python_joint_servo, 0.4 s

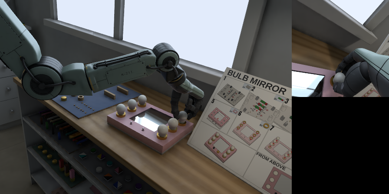R joints 33 26 81 8 -71 -12, 663 -325 77, 0 1 -100, 93 -36 0, 26, tips 19 33 149, 31 76 150, 8 78 150, -13 51 67. Torso joints 616. Base. Camera -21 -716 498, 69 58 -43, 67 -74 9
arm.servo_j([0.580, 0.457, 1.415, 0.146, -1.243, -0.211])
arm.gripper.move(0.026)
arm.move_thumb(0.019, 0.033, 0.149)
arm.move_index(0.031, 0.076, 0.150)
arm.move_middle(0.008, 0.078, 0.150)
arm.move_ring(-0.013, 0.051, 0.067)
torso.move(0.616)
base.move(0.000, 0.000, 0.000)

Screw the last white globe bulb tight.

arm.servo_j([0.460, 0.447, 1.434, -0.262, -1.291, 0.424])
arm.gripper.move(0.011)
arm.move_thumb(0.020, 0.044, 0.146)
arm.move_index(0.030, 0.070, 0.148)
arm.move_middle(0.008, 0.071, 0.147)
arm.move_ring(-0.013, 0.052, 0.067)
